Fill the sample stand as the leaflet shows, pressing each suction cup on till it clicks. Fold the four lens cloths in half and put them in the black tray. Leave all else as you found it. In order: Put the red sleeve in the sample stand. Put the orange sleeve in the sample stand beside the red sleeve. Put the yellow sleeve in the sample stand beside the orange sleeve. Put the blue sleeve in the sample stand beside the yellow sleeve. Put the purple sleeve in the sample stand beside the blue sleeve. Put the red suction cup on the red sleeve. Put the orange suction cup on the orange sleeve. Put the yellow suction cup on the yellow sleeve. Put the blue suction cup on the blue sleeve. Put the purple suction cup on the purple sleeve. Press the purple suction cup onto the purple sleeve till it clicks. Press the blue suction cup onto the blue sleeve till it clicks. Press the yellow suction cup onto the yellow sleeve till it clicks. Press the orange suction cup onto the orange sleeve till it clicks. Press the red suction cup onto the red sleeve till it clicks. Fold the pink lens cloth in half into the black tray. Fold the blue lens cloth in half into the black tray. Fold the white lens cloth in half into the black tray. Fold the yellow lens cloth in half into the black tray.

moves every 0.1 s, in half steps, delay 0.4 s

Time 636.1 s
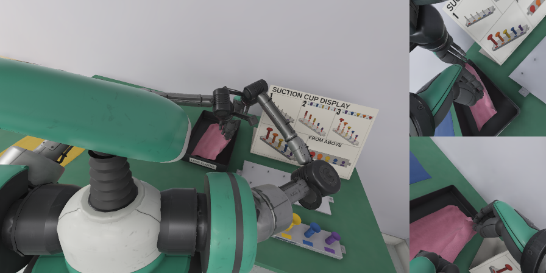C542 R548622425500600500501500600000t515544624i521557625m504552626r488549622l472552609e588602331 L538622391500600499444499417000t514465623i520452625m504457624r488453622l472452609e438573359

R489524506500504500500 L486528509500496500500e488520508
R485522505500506500500 L483526506500494500500e486522509
R482524504500506500500 L481524507500492500500e484528510
R480522505502506499500 L481524507500492500500e484522508
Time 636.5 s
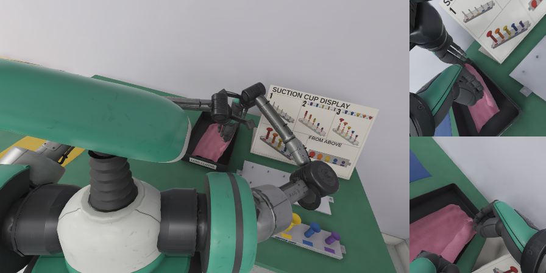C542 R548627426500600499501501600000t515544624i521557625m504552626r488549622l472552609e587604331 L537627393500600500444500417000t514465623i520452625m504457624r488453622l472452609e438577360

R480522505501506502500 L479524507500492500500e481514507
R480520505501506502500 L480520505500494500500e483510506
R483518506500508500500 L480518505500494500500e483514506
R482518504500508500500 L479518505500494500500e486520507
